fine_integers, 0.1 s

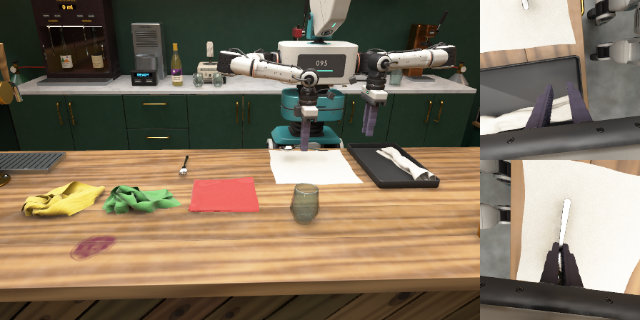R 428 -113 973, -1 0 -100, 100 -1 -1, 6. L 385 140 1018, 0 -1 -100, -100 0 0, 28. Base. Camera 1650 -411 1463, -91 4 -40, 4 100 1
42817,-11301,97307,-22273,-22096,76,617,38463,14030,101788,22158,-22201,79,2783,0,0,0

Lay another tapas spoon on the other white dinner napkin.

43109,-9811,95807,-22262,-22096,-1,0,38459,14017,101757,22154,-22192,78,2783,0,-2,1
